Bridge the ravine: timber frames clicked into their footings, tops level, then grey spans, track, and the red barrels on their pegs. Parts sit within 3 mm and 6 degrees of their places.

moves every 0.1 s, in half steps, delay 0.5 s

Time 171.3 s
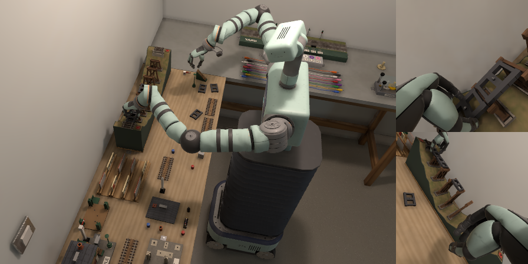C549 R521789602500600500400500492010t513528605i518551605m504551605e601744653 L449807529500600501598500481022t512485604i512438605m505462553e517766464

Rt500470499i496530498m502489464
Rt501475497i496521496m501497472
Rm500502485
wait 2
L503498499
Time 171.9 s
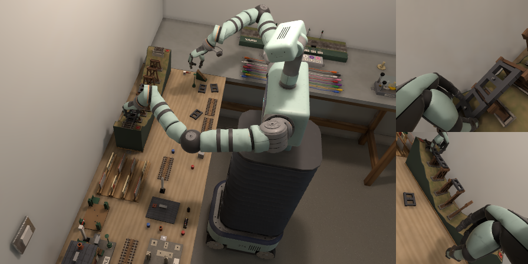C549 R521789602500600500400500492027t512514607i517568608m504539591e601744653 L449807529500600501598500481022t512485604i512438605m505462553e517766464

Rt500508501i500491501 Lt501490498i502510498
Rt500514501 Lt500498500i500502500
R503500492500496500500t500508501i500492501 L503496499t500501500i500499500
R503508478500490500500t500505500i500493500 L503494499t500501500i500499500
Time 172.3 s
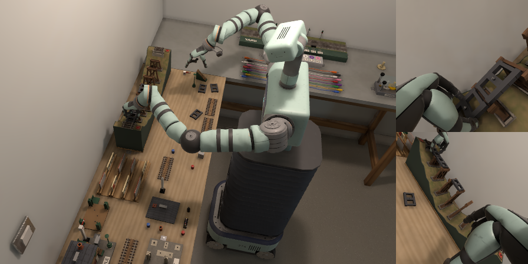C549 R521789602500600500400500492060t513490604i513589604m505537563e601744653 L449807529500600501598500481022t512485604i512438605m505462553e517766464

R503518459500478500500t500502500i500495500 L501492496t500502500i500498500
R502530437500466500500t500511501i500489501m500500498 L501492496t500502500i500498500
R504540419500456500500t500503500i500499500m501500500 L507484492t500507500i500493500m500501503
R505548405500448500500 L517468480500502500500t501509500i501491500m500500505
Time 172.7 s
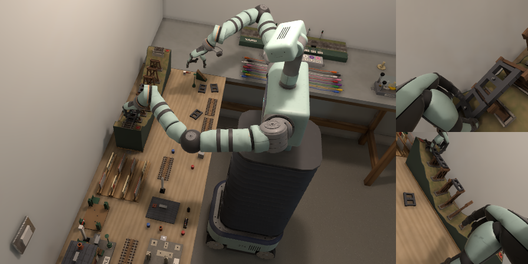C549 R521789601500600500400500492047t513499605i513580605m505537563e601744653 L449807529500600501598500481024t512486604i512437605m505462553e517766464

R505552398500444500500m500500501 L534456463500504500500t501507500m500500505e499480447
R506554394500444500500 L555456436500508500500m500500505
R506554394499444502500 L576460414501512498500m500501504
R508556395499442502500 L585466404501512498500m500501504
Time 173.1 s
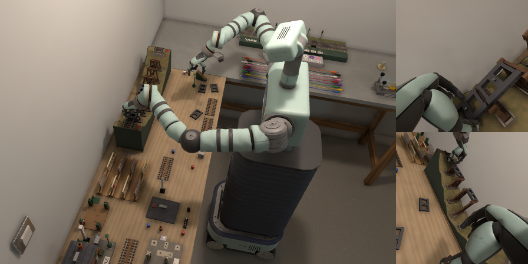C549 R522795591500600500404500472036t513506605i513572606m505537562e596748652 L449806529500600501598500481027t512488604i512434605m505462553e517766464

R508556395500442500500 L588472401499512497500
R506556396500444500500 L589476399499512497500
R505558398499444502500 L588480401499514497500
R507562399499442502500 L588484401499514497500
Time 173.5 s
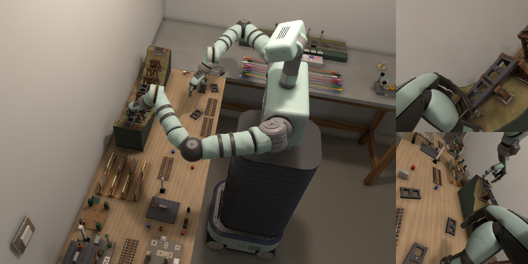C549 R522807569500600500424500435038t513505605i513575605m505537562e582762647 L458797519499600501597501476039t513496604i513426605m505463559e517763451

R507560405500446500500 L587486407499512497500
R505554417500454500500 L576488418499510497500
R505544436499464502500 L562490435499508497500
R504534463499478502500 L542492457499506497500
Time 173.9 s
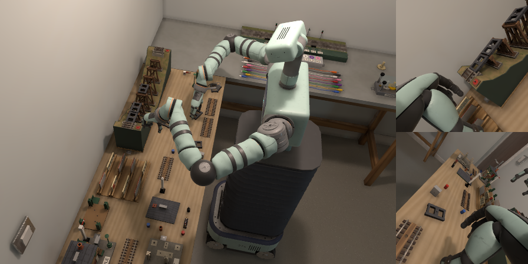C549 R523821546500600500458500409039t513504605i513575605m505537562e567776635 L477792498499600501595501467039t513496604i513426605m505464562e526759424

R503520484497488501500 L525494477
R501508496 L511496491501502498500
hold
hold
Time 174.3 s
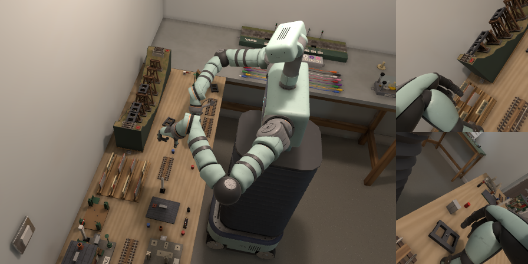C549 R524834526501600501496501400039t513504605i513575605m505537562e556786617 L493790478499600500591501459039t513496604i513426605m505464562e545752403

hold
R504506501502500501500t500505500i500495500
R506514502i500494500
R504520501i500494500 L503498503
